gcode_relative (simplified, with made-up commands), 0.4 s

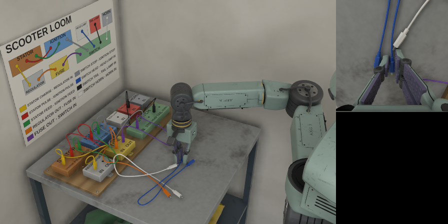R 690 -111 18, 1 -3 -100, 98 21 0, 11. Base. Camera 67 708 892, 53 -64 -56, -77 -64 -1

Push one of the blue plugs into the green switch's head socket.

G91 G1 X6.3 Y-1.3 Z14.4 A1.7 B-1.3 C-2.5 S0.0
